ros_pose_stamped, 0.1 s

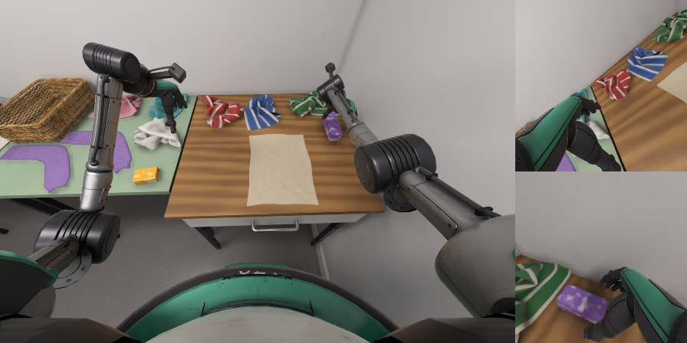R 706 -331 880, 38 0 -93, -1 -100 0, 82, tips 15 -1 125, 21 96 126, 4 95 125, -12 96 122, -28 96 106. L 544 244 1008, 0 0 -100, -100 0 0, 96, tips 15 12 123, 21 -106 124, 4 -106 125, -13 -107 122, -28 -104 102. Base. Head 0 52. Camera 104 0 1347, 57 0 -82, 0 -100 0
right_pose: {position: {x: 0.7055, y: -0.3307, z: 0.8797}, orientation: {x: 0.981, y: -0.006, z: 0.193, w: 0.001}}
right_gripper: {position: 0.0819}
right_thumb: {thumb_x: 0.0151, thumb_y: -0.0015, thumb_z: 0.1247}
right_index: {index_x: 0.0210, index_y: 0.0955, index_z: 0.1255}
right_middle: {middle_x: 0.0040, middle_y: 0.0954, middle_z: 0.1253}
right_ring: {ring_x: -0.0124, ring_y: 0.0961, ring_z: 0.1216}
right_little: {little_x: -0.0276, little_y: 0.0965, little_z: 0.1063}
left_pose: {position: {x: 0.5442, y: 0.2436, z: 1.0077}, orientation: {x: 0.707, y: -0.707, z: -0.001, w: 0.000}}
left_gripper: {position: 0.0960}
left_thumb: {thumb_x: 0.0150, thumb_y: 0.0120, thumb_z: 0.1231}
left_index: {index_x: 0.0211, index_y: -0.1057, index_z: 0.1242}
left_middle: {middle_x: 0.0040, middle_y: -0.1062, middle_z: 0.1253}
left_ring: {ring_x: -0.0126, ring_y: -0.1069, ring_z: 0.1215}
left_little: {little_x: -0.0282, little_y: -0.1044, little_z: 0.1022}
base: {forward: 0.0000, left: 0.0000, turn_left: 0.000}
head: {pan: -0.001, tilt: 0.899}

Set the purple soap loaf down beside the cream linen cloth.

right_pose: {position: {x: 0.7098, y: -0.3317, z: 0.8587}, orientation: {x: 0.974, y: -0.006, z: 0.227, w: 0.001}}
right_gripper: {position: 0.0818}
right_thumb: {thumb_x: 0.0152, thumb_y: -0.0017, thumb_z: 0.1246}
right_index: {index_x: 0.0210, index_y: 0.0956, index_z: 0.1255}
right_middle: {middle_x: 0.0040, middle_y: 0.0956, middle_z: 0.1253}
right_ring: {ring_x: -0.0125, ring_y: 0.0959, ring_z: 0.1217}
right_little: {little_x: -0.0274, little_y: 0.0956, little_z: 0.1064}
left_pose: {position: {x: 0.5443, y: 0.2436, z: 1.0079}, orientation: {x: 0.707, y: -0.707, z: -0.001, w: 0.000}}
base: {forward: -0.0001, left: 0.0000, turn_left: 0.000}
